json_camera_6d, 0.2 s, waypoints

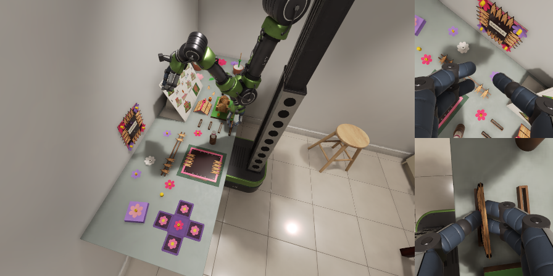R 156 -80 1187, -28 85 44, -95 -32 2, 0, tips 0 -9 144, 12 7 147, -12 7 146. L -185 -233 820, -54 64 55, -33 -76 57, 20, tips 0 19 145, 12 -18 147, -12 -18 147. Base. Camera 935, 5 -61 -79
{"right": {"position": [0.156, -0.080, 1.187], "rotation": [-0.156, 0.413, -0.897, -0.948, -0.318, 0.018], "gripper": 0.000, "thumb": [0.000, -0.009, 0.144], "index": [0.012, 0.007, 0.147], "middle": [-0.012, 0.007, 0.146]}, "left": {"position": [-0.185, -0.233, 0.820], "rotation": [-0.777, -0.126, -0.616, -0.326, -0.757, 0.566], "gripper": 0.020, "thumb": [0.000, 0.019, 0.145], "index": [0.012, -0.018, 0.147], "middle": [-0.012, -0.018, 0.147]}, "base": [0.000, 0.000, 0.000]}

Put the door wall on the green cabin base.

{"right": {"position": [0.148, -0.098, 1.168], "rotation": [-0.155, 0.414, -0.897, -0.948, -0.317, 0.018], "gripper": 0.000, "thumb": [0.000, 0.018, 0.127], "index": [0.012, -0.016, 0.133], "middle": [-0.012, -0.014, 0.134]}, "left": {"position": [-0.185, -0.233, 0.820], "rotation": [-0.777, -0.126, -0.616, -0.326, -0.757, 0.567], "gripper": 0.020, "thumb": [0.000, 0.019, 0.146], "index": [0.012, -0.018, 0.147], "middle": [-0.012, -0.018, 0.147]}, "base": [0.000, 0.000, 0.000]}
